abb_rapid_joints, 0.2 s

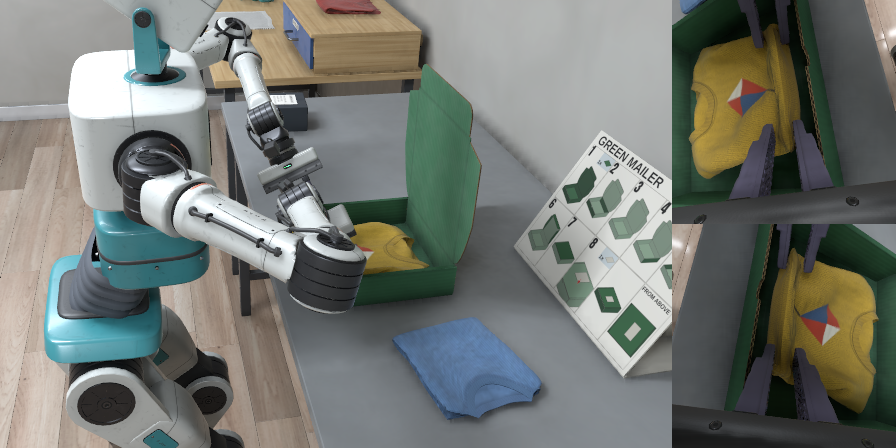R joints 87 55 -107 140 -133 52 5, 373 -72 43, 37 46 -81, 91 -3 41, 22. L joints 94 51 -114 138 -131 46 5, 377 59 42, 34 -48 -81, -91 2 -40, 22. Torso joints 306. Base. Camera 40 -1216 824, 24 83 -50, 96 -26 3
T_ROB_R: MoveAbsJ [86.6,54.7,-106.8,140.2,-133.0,51.7,4.6], vmax, fine, tool0;
T_ROB_R: g_MoveTo 22.1;
T_ROB_L: MoveAbsJ [93.7,51.0,-113.8,137.8,-131.4,46.3,4.9], vmax, fine, tool0;
T_ROB_L: g_MoveTo 22.2;
Set_torso [306.1];
Set_base [0.0,0.0,0.0];

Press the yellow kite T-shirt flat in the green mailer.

T_ROB_R: MoveAbsJ [90.5,54.9,-105.8,138.8,-121.7,51.3,0.4], vmax, fine, tool0;
T_ROB_L: MoveAbsJ [97.9,51.3,-113.7,136.8,-120.4,45.4,0.2], vmax, fine, tool0;
